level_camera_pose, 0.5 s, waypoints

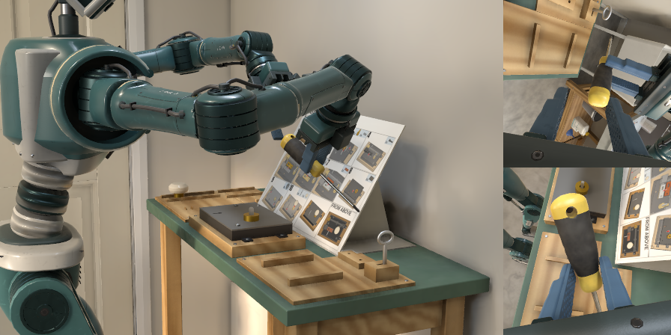R 116 269 1402, -23 80 55, 72 -25 65, 29. L 62 213 1490, 26 72 -64, 37 -69 -62, 45. Base. Camera 477, 0 20 98, 100 0 0
R529567600477580555572475565029 L516553623526572436537431438045 B500500500

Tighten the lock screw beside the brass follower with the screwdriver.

R524571601474574562592500539014 L517554620527570434527429435045
